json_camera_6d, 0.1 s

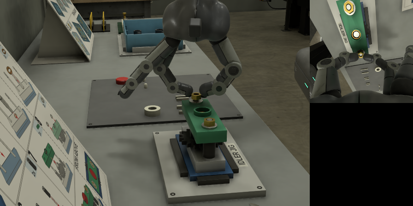R 73 -16 782, 2 94 35, -99 -4 16, 10, tips 0 -19 158, 30 122 159, 0 14 160, -30 121 160. Camera 1231, -2 -94 -35
{"arm": {"position": [0.073, -0.016, 0.782], "rotation": [-0.159, 0.349, -0.923, -0.987, -0.036, 0.156], "gripper": 0.010, "thumb": [0.000, -0.019, 0.158], "index": [0.030, 0.122, 0.159], "middle": [0.000, 0.014, 0.160], "ring": [-0.030, 0.121, 0.160]}}

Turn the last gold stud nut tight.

{"arm": {"position": [0.073, -0.016, 0.783], "rotation": [-0.558, 0.301, -0.773, -0.830, -0.175, 0.530], "gripper": 0.000, "thumb": [0.000, -0.014, 0.156], "index": [0.030, 0.115, 0.165], "middle": [0.000, 0.008, 0.157], "ring": [-0.030, 0.116, 0.164]}}
